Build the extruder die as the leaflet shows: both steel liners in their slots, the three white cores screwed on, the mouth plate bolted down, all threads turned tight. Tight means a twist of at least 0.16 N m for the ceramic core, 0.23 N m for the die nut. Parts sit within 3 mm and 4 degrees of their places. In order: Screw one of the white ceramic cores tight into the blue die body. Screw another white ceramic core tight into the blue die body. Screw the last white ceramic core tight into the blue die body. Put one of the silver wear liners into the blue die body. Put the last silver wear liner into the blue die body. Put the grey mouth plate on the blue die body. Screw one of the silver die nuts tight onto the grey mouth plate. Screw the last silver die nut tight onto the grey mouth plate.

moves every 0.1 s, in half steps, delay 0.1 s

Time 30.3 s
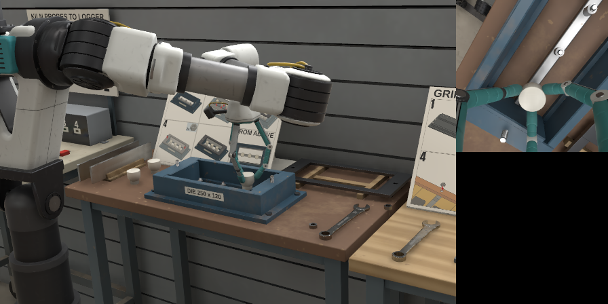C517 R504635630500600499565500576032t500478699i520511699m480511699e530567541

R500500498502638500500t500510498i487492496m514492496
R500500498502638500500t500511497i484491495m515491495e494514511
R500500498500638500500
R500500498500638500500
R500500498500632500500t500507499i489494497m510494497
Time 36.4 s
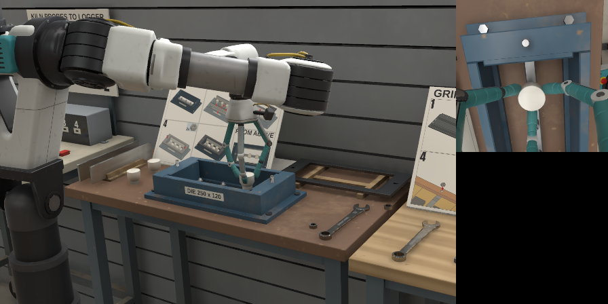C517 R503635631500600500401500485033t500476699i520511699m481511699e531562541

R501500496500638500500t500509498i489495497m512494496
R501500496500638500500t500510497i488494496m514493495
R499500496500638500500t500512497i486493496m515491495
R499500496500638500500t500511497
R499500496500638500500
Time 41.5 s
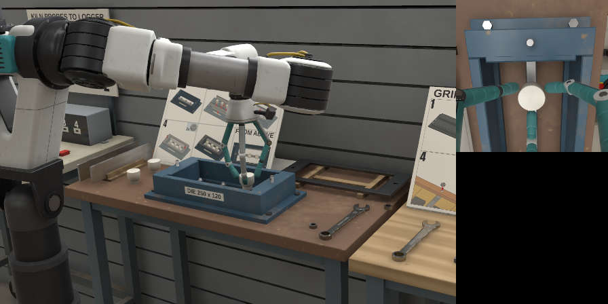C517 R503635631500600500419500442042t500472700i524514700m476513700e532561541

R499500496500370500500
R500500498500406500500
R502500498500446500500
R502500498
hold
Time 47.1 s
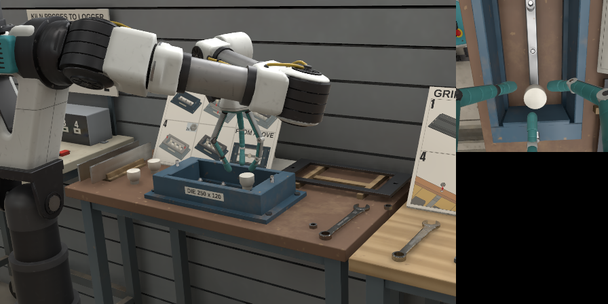C517 R497627632501600500586499552049t500469699i527515699m473516699e530567546

R414502521498372500500e486510576
R414504521498370502500
R415504523500370502500
R415504525500370502500
R415506525500370500500
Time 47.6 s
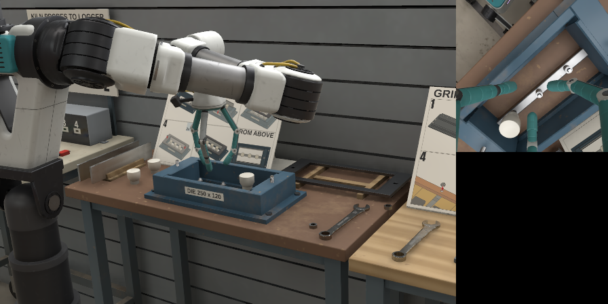C517 R480627637500600500512500599049t500469699i527515699m473516699e527569559

R418504528500370500500
R418504530500372500500
R421504534500372502500
R424504537500370502500
R426504541500370502500
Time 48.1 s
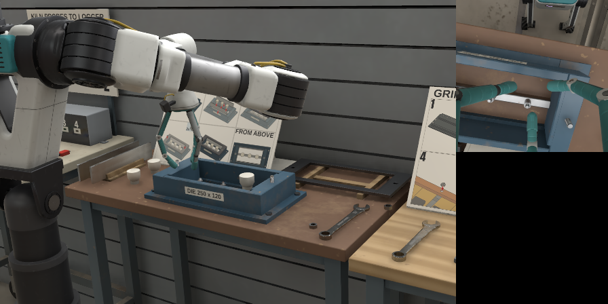C517 R463628644500600500428500570049t500469699i527515699m473516699e522570575

R429504544500370500500e460488589
R432504548500370500500
R434504549500370500500
R435504553500370500500
R437502555500370502500
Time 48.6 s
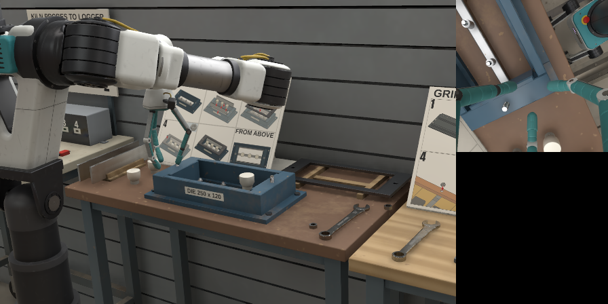C517 R448629654501600499401500485049t500469699i527515699m473516699e514567591

R438502559500370502500
R440504561502370502500
R440504561502370502500
R442504560502370502500
R442506560502372500500
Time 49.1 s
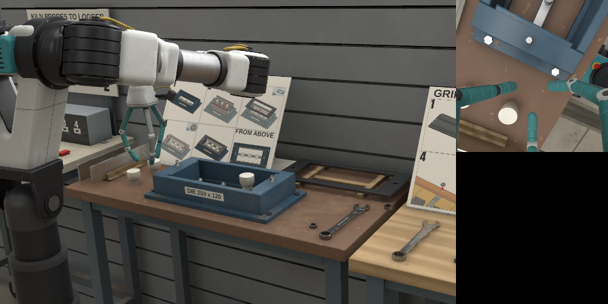C517 R436630667500600499452499412049t500469699i527515699m473516699e503564605

R444512560502376500500
R452524548500396500500
R468536533500426502500
R483538516500458502500
R495526505502480502500
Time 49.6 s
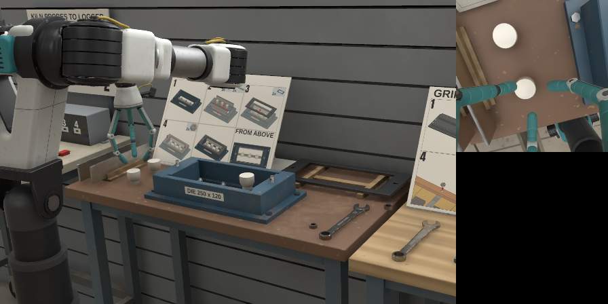C517 R426634678501600499524499403049t500469699i527515699m473516699e494562614

R500512500
hold
hold
R501500496
R499502496
R497508496
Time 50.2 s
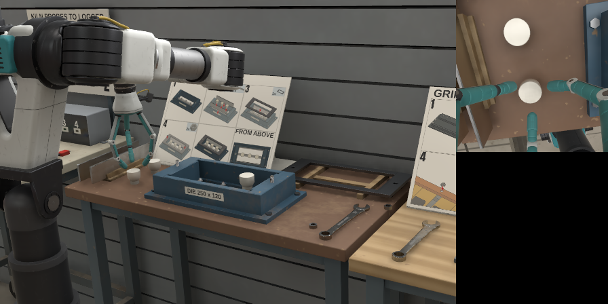C517 R425636679500600500529500404049t500469699i527515699m473516699e494563614

R495516495
R493524495
R495528497
R497528496
R500526498
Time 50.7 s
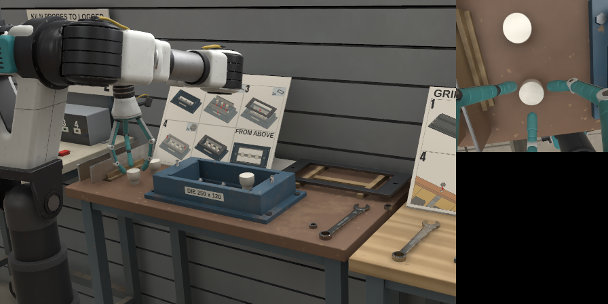C517 R424641678500600500529500404049t500469699i527515699m473516699e493566614

R499518496
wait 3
R502500498
hold
Rt500505500i495498500m504497500
Rt500510500i490495500m509495500
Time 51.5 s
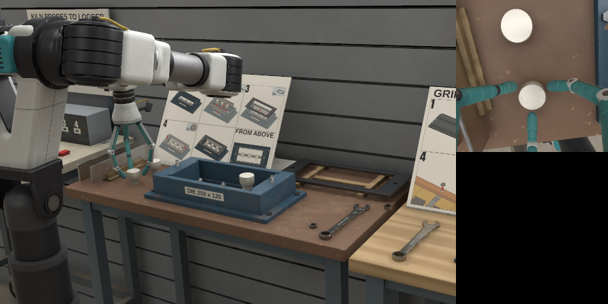C517 R424643678500600500529500404049t500469699i527515699m473516699e492567614

Rt500506500i495497500m505497500
Rt500504499i494496498m505497499
Rt500506498i491494497m507496498
hold
Rt500507499i491494498m508495498
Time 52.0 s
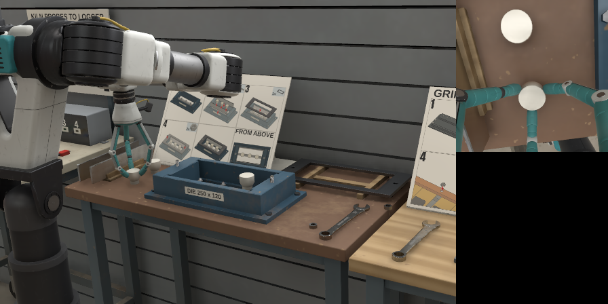C517 R424643679500600500529500404033t500476699i520512699m481511699e492567614

hold
hold
Ri491494497
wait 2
R499490496
R499472496
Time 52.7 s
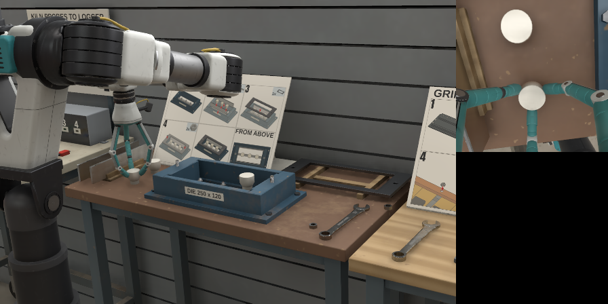C517 R424643678500600500529500404033t500477699i520512699m481511699e492567614

R501444496
R503412495e497450517
R515394483
R533392461t500509497i489493496m509495497
R556416432t500510497i488492496m511494496
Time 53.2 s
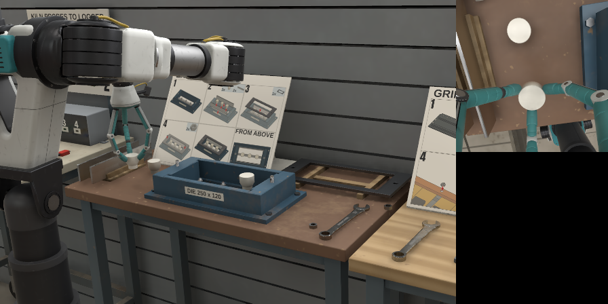C517 R426627677500600500529500404033t500477699i520512699m481511699e496558613

R576448408500502500500i487492496m512493496
R592478396
R601492393498502500500i487491496
R609498399
R615498410498502500500
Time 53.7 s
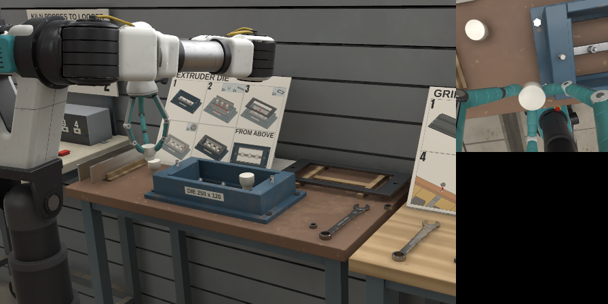C517 R444621657500600501528501404032t500477699i520512699m481511699e515556595

R624500423
R631500438
R637500449498502498500
R641498458
R636508465e532484414
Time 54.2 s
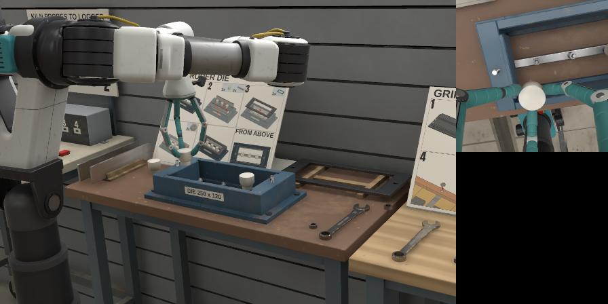C517 R470621645500600500527500404032t500477699i520512699m481511699e528554570

R625528472500502500500
R597546477
R562556484
R529550490
R509532496
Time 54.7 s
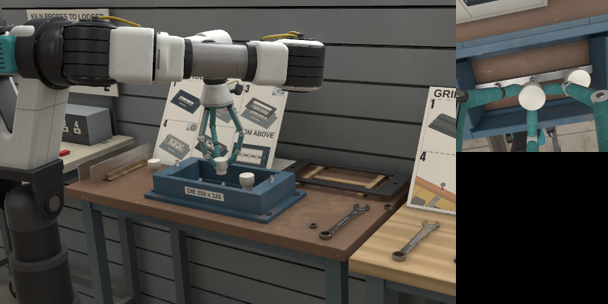C517 R488629641499600500526500403032t500477699i520512699m481511699e531555557

hold
hold
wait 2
R500506498
R498512498
R498518498
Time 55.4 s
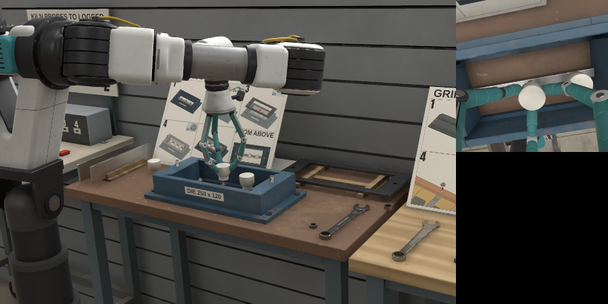C517 R488631641500600500526500403032t500477699i520512699m481511699e531556557

R500518498500502500500
R500512498500512500500
R500506498500526500500
R502504498502548500500
R502504498502568500500
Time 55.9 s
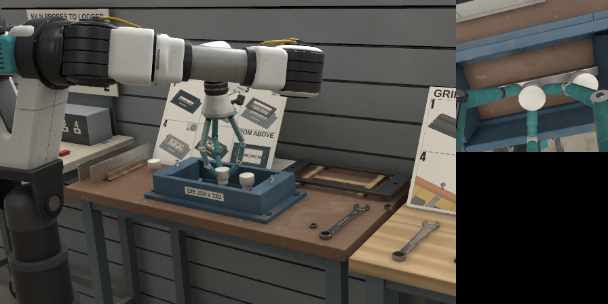C517 R488634641500600500518500402032t500477699i520512699m481511699e531557557

R502504498500594500500
R502504498500616500500e495508515
R502504498500630500500
R502504498500636500500
R501504496500638500500
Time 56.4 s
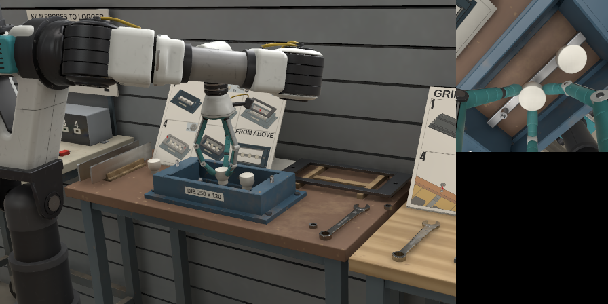C517 R488634641500600500449500414032t500477699i520512699m482511699e530559557

R501504496500640500500
R501504496500640500500
R501504496500640500500
R501504496500640500500i488491496m511492497e494512513
R501504496500640500500
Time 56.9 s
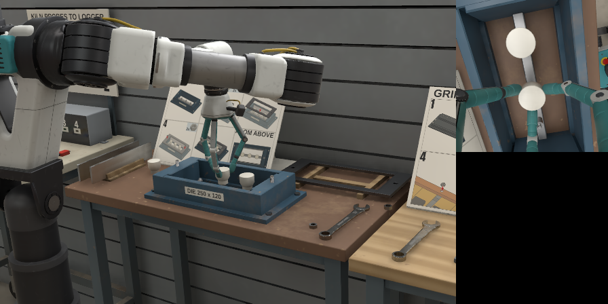C517 R488634641500600500400500494032t500477699i520511699m482511699e530562557

R501504496500640500500
R501504494500638500500
R501504494500638500500
R499504494500638500500
R499504494500640500500
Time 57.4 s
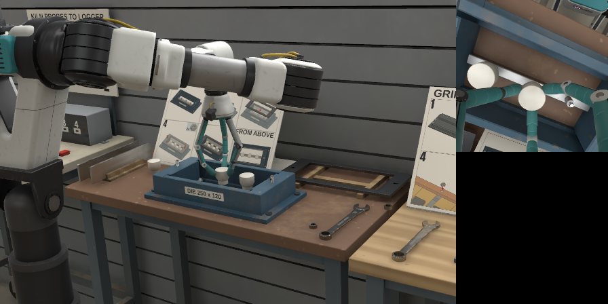C517 R488634641500600500439500579032t500477699i520511699m481511699e529565557

R499504494500640500500e492518512
R499504494500640502500
R499504496500638502500
R499504496500638500500i488492496m511491496
R497504496500638500500
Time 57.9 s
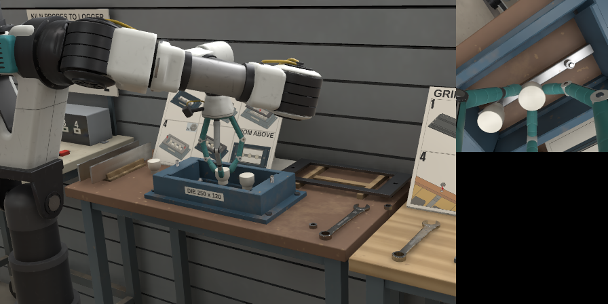C517 R488634641500600500532500595032t500477699i520511699m481511699e528568556

R497504496500640500500e492518514
R497504496500640500500
R497504496500640500500
R497504496500638500500
R497504496502638500500
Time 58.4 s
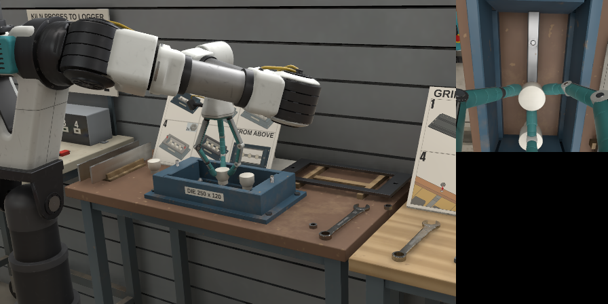C517 R488634641501600500596499527032t500477699i519512699m481511699e527572557

R499504496502632500500
R500504498502596500500
R500504498500554502500
hold
hold
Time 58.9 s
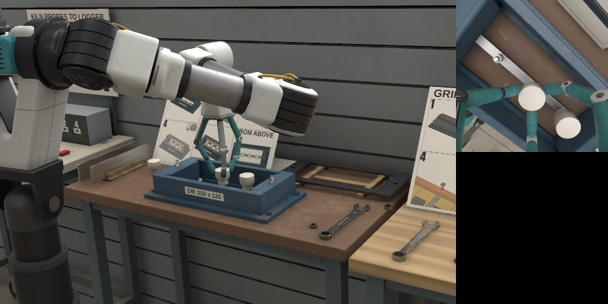C517 R488634641500600500591500459032t500477699i519512699m481511699e526575556

R500504498500502500500
hold
hold
R500504498500496500500t500505499i494495498m506496498
R500504498500486500500t500500501i500500501m500500501e498496513
R500504498500450500500t500499500i501500500m499500500
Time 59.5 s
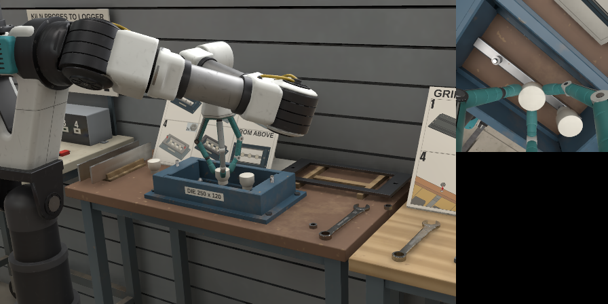C517 R488634641500600500591500458033t500477699i520512699m481511699e526575556

R500504498500410500500t500498500i501500500m499501500
R499502496500378502500t500498499i502500499m499501499
R499500496500366502500t500498500
R501500496500362502500t500499500
R501500496500362500500e505480513
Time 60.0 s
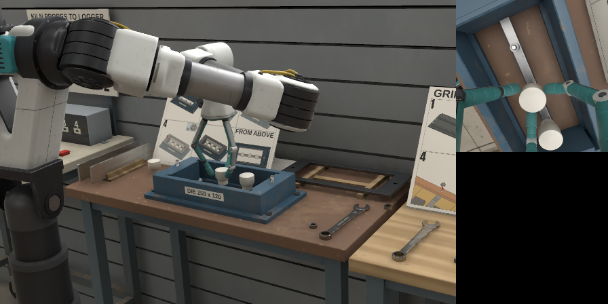C517 R488634641500600500597500525039t500474699i522513699m478512699e527572556

R502500498500362500500
R502500498500362500500
R502498498500362500500
R502500498500360500500
R500498498500360500500
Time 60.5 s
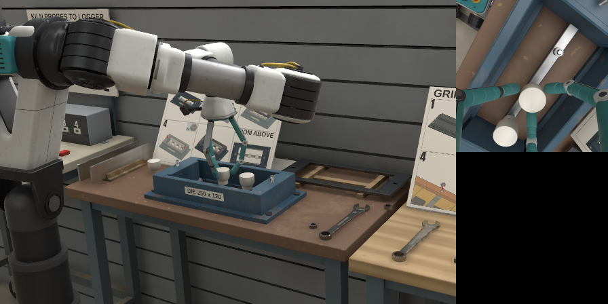C517 R488634641501600500534500594039t500474699i522513699m478512699e528568556

R499500496500360500500i501501500m499501500e501482516
R501500496500362500500
R502500498500362500500
R502500498498362500500t500499500
R502500498498362500500i501500501m499501501
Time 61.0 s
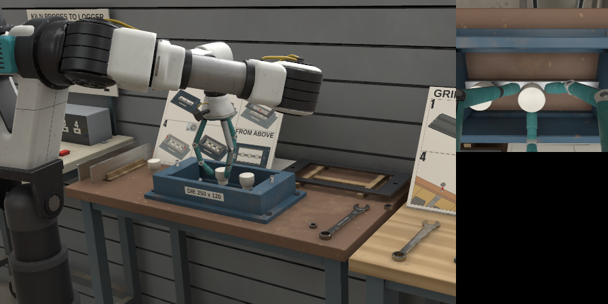C517 R488634641501600500440500580040t500474699i523514699m477513699e529564557

R502500498498360500500t500499501
R501500496500360502500
R501500496500360502500e501484514
R501500496500362500500
R500500498500362500500
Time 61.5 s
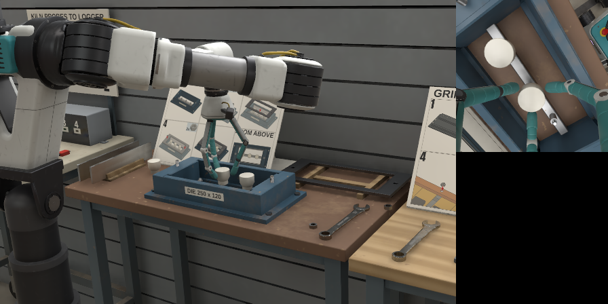C517 R488634641500600500400500495043t500472700i524514700m476514700e530561557

R500500498500362500500
R500500498500362500500
R501500496500360500500
R501500496500360500500e501484514
R502498498500360502500
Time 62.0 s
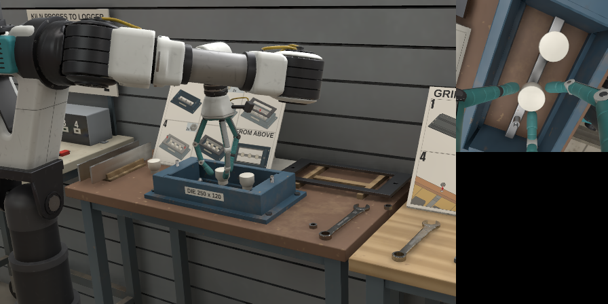C517 R488634641501600500449500414043t500472700i524514700m476514700e530559557

R502500498500362502500
R502500498500370502500
R502500498500406500500
R500500498500446500500
R500500498
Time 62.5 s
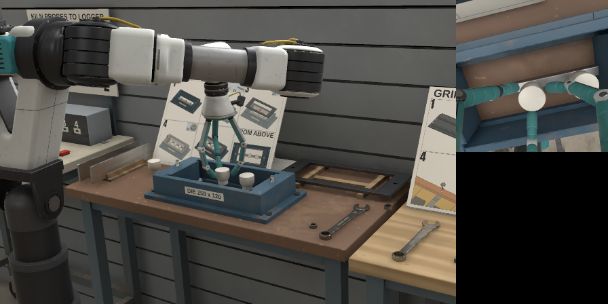C517 R488634641500600500532500405043t500472700i524514700m476514700e531557558

hold
hold
hold
R501500496500502500500t500506500i495497500m504497500
R501500496500506500500
R501500496500516500500t500506500i495497500m504497500
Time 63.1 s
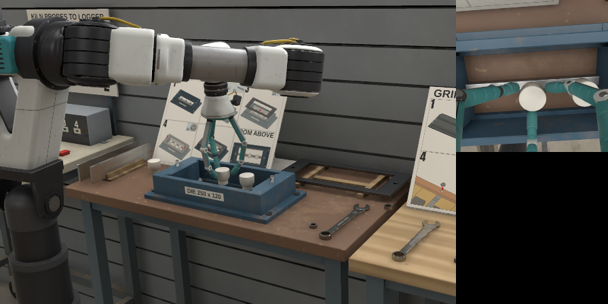C517 R488634641500600500536499407037t500476700i522513700m478512700e531557558

R501500496502530500500t500502499i498498499m501500500
R501500496502564500500t500507498i491495497m507496498
R502500498500598500500t500512496i485492495m512493496
R502500498500624500500t500514496i482491494m514491495e495508515
R502500498500634500500i483492494
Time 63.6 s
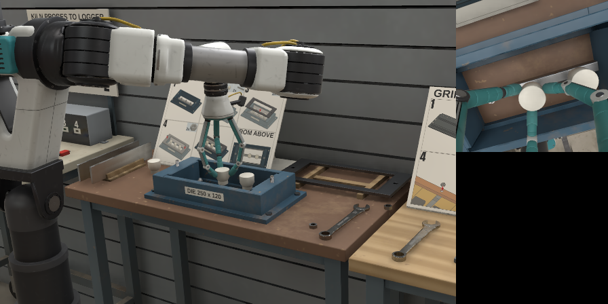C517 R488634641500600500498500400032t500477699i520511700m481511699e530558557

R501500496500638500500t500509497i488494496m509494497
R501500496500638500500
R501500496500638500500
R499500496500638500500
R499500496500638500500
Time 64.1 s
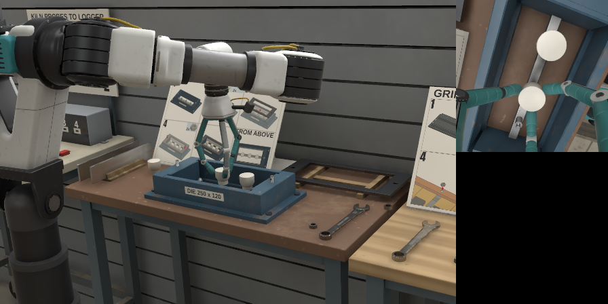C517 R488634641500600500417500445032t500477699i520511699m480511699e530561557

R499500496500638500500e494512513
R499500496500638500500
R499500496500638498500t500512497i487493496m512494496
R499500496500638500500t500513496i485492495m514493495
R499500496500638500500t500514496m515492495
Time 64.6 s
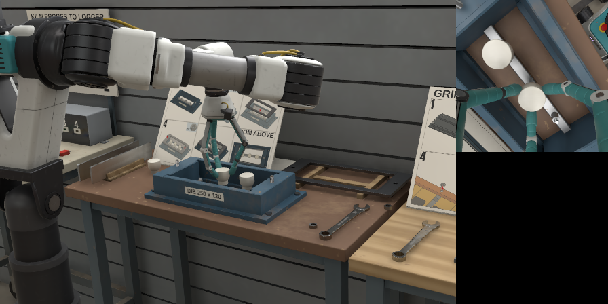C517 R488634641500600500407500538032t500477699i519511699m480511699e529563557

R499500496500638500500
R499500496500638500500t500513497e492514514
R499500496500638500500i485491495m515491495
R499500496500638500500
R499500496500638500500
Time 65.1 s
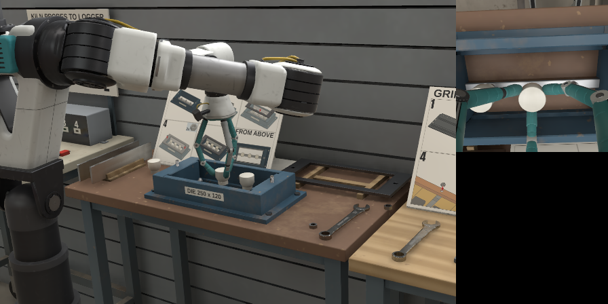C517 R488634641500600500479500598032t500478699i519512699m480511699e529566556

R500500498500638500500
R500500498500638500500e492516514
R500500498502640500500
R500500498502640500500
R500500498500638500500t500508498i490493497m510493497
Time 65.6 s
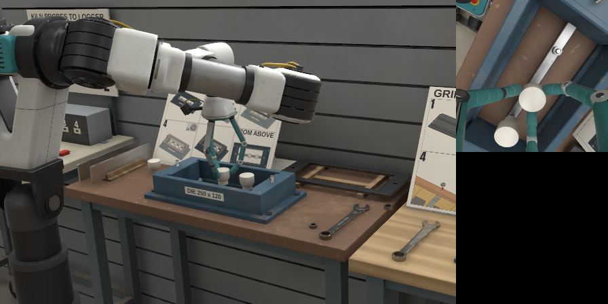C517 R488634641500600500570500572032t500478699i519512699m480511699e528570556

R500500498500638500500
R500500498500638500500t500509498i488493497e491518514
R499500496500638500500t500509498i489494497
R501500496500632500500t500510498i488492496m512492496
R501500496500596500500t500508498i489493496m510493496
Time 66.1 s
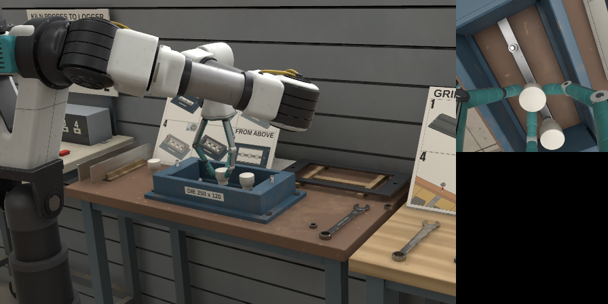C517 R488634641500600500599500483032t500478699i520512700m480511699e526573556

hold
Rm509493497
hold
hold
hold
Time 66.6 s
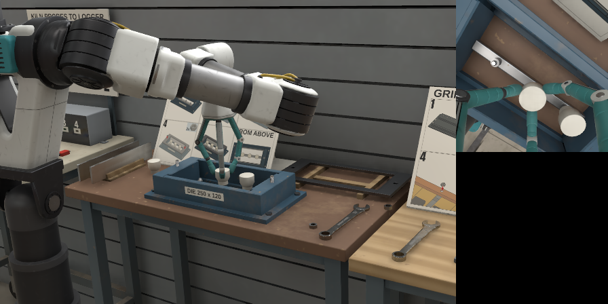C517 R488634641500600500588500452032t500478699i521512699m481511699e526574556

R500500498500496500500t500504499i494497499m504497499
R500500498500486500500t500499500i500500501m501500500
R502500498500450500500i501500500m499500500
R502500498500410500500t500498500i501500500m499501500
R502500498500378500500t500498500i502500499m499501500
R502500498500366500500t500497500i502501500m498502500e505480513
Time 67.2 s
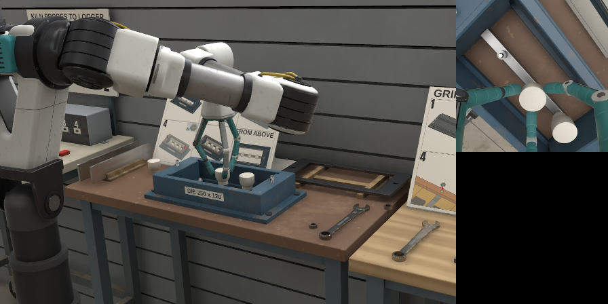C517 R488634641500600500600500491037t500475699i522513700m479512699e526573556

R501500496500362500500i502501500
R501500496500360500500t500498500
R501500496500360502500
R500500498500360502500
R502500498500360500500m499500500
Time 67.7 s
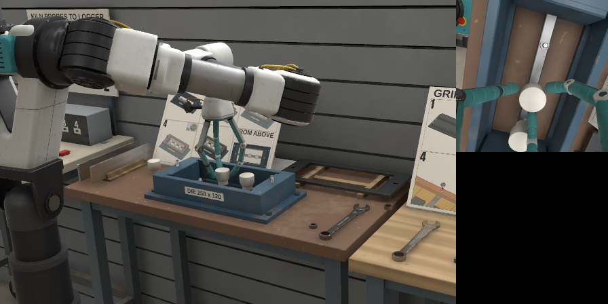C517 R488634641500600500563500578042t500472700i524514700m477513699e528569556

R502500498500360500500e503482516
R502500498500360500500
R502498498500360500500
R501500496500360500500
R499500496500360500500
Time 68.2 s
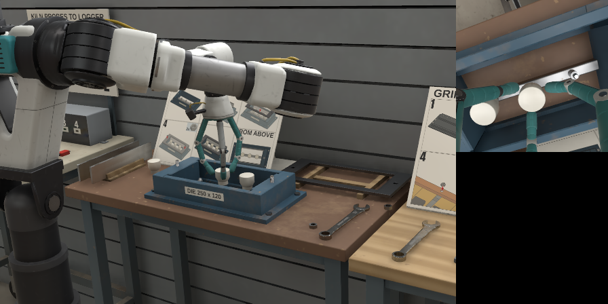C517 R488634641500600500469500595042t500472700i524514700m476513699e529566556

R499500496498360500500
R502500498498360500500e501484516
R502500498500360500500
R502500498500360500500
R501500496500360500500
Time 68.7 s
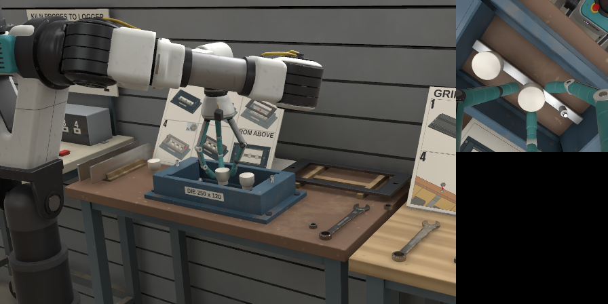C517 R488634641500600500404500527042t500472700i524514700m476513699e530562557

R502500498500358500500
R502500498500358500500
R502500498500360500500e499488516
R500500498500360500500
R500500498500360500500
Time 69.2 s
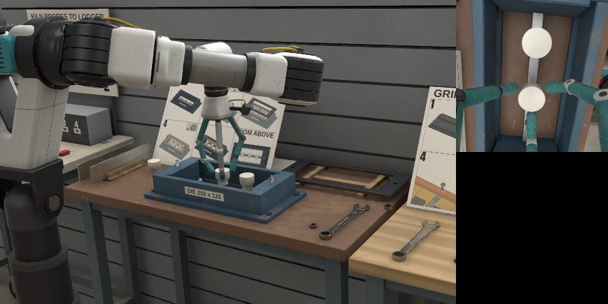C517 R488634641501600500425500434042t500472700i524514700m476513699e530560557

R499500496500360502500
R501500496500360502500e500486512
R501500496500360500500
R502500498500366500500
R502500498500404500500
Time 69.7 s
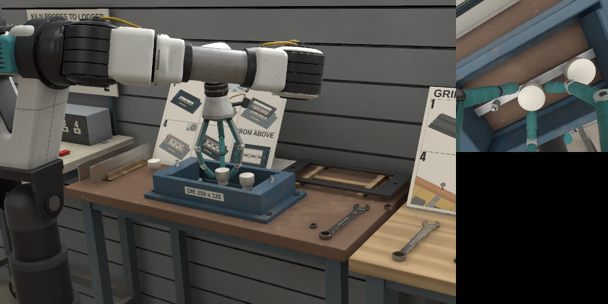C517 R488634641500600500514500401042t500472700i524514700m476513699e531557557

R502500498500446500500
hold
hold
hold
hold
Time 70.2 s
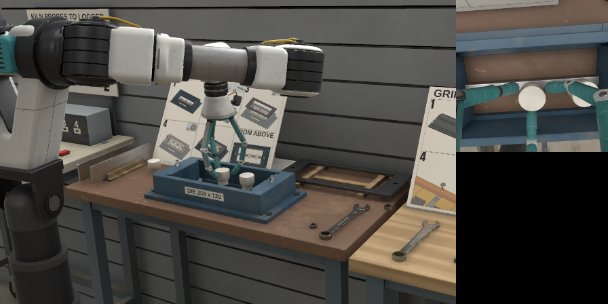C517 R488634641500600500537500407042t500472700i524514700m476513699e531557557

R499500496500502500500t500505500i495497500m504498500
R499500496500506500500
R499500496500516500500t500505500i495497500m504498500
R502502498500530500500t500501500i498499499m501500500
R502502498500564500500t500506498i492496497m506497498
R502502498500598500500t500510497i485493495m511493496
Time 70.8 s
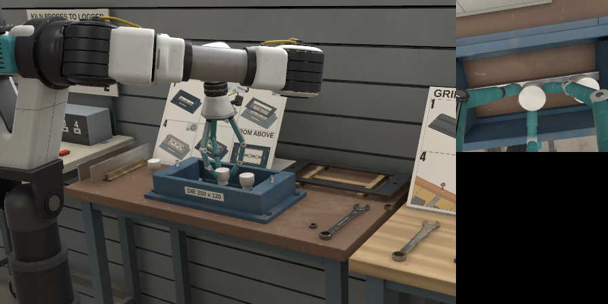C517 R488634641500600500521500402034t500477700i521511700m480512699e531557558

R501500496502624500500t500509497i487494496e496508511
R499500496502634500500m509493497
R501500496502636500500
R499500496500638500500i488495497
R501500496500638500500
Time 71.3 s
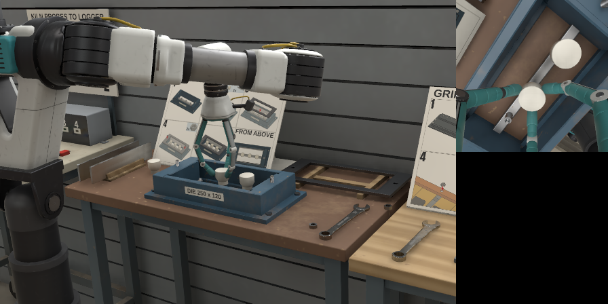C517 R488634641500600500436500423033t500477699i520511699m481511699e530559557

R500500498500638500500
R500500498500638500500e494512513
R499500496500638500500
R501500496500638500500
R501500496500638500500
